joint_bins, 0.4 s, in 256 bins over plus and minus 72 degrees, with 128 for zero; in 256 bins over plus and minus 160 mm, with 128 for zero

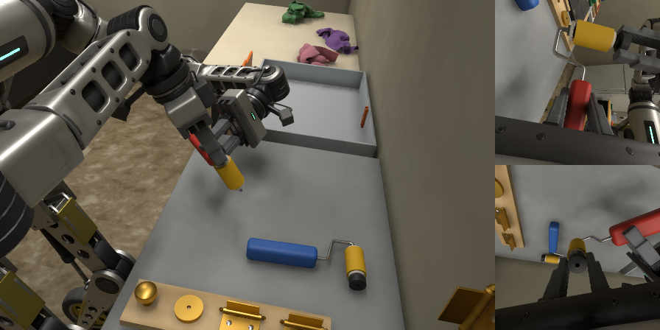R joints 95 24 -79 109 -109 90 -125, 463 -16 1034, 47 13 -87, -46 88 -12, 27. L joints 50 30 -39 79 -60 93 -6, 435 64 972, -40 -86 -33, -47 -12 88, 28. Torso joints 382. Base. Camera 587 -510 1395, -11 79 -60, 98 19 7

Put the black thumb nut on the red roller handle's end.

128 128 128 129 128 128 129 40 128 128 128 128 128 128 128 1 128 128 128 128
